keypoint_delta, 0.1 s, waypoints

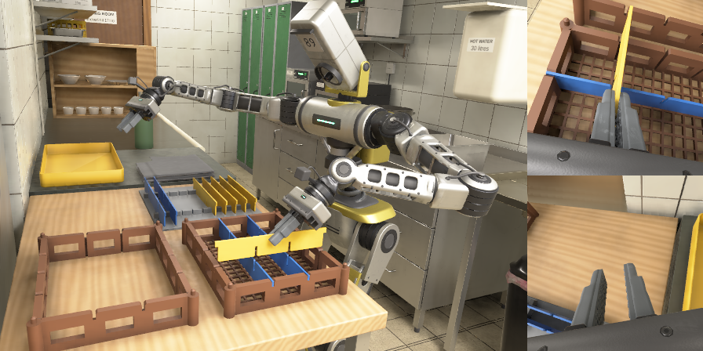R -438 269 1389, -50 64 -58, -76 0 65, 20. L 44 390 864, -69 66 -30, -40 0 92, 3. Base. Camera 497, 2 28 96, 100 -6 0

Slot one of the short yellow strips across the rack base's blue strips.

R500500500 L500531500502501496498501504 B500500500
